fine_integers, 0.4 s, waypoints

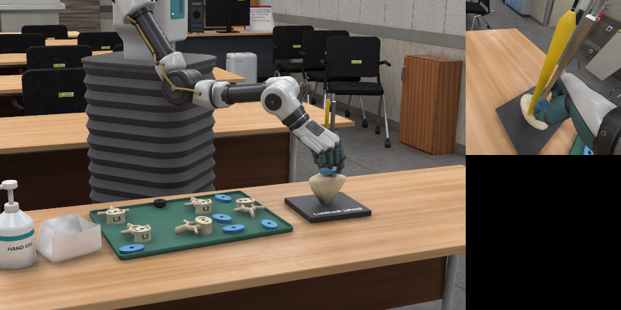R 638 -233 120, 10 34 -93, 97 -26 1, 20, tips 16 22 125, 15 70 126, 6 44 68, -10 41 61, -21 40 55. Base. Camera 1070 -1768 575, -40 88 -26, 91 42 1
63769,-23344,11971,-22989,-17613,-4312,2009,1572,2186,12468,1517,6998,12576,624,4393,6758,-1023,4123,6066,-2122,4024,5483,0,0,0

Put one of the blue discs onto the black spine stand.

63738,-23386,11077,-23025,-17625,-4339,2406,1589,1836,12460,1489,7325,12582,623,4398,6776,-1034,4125,6061,-2116,4026,5430,11,10,2
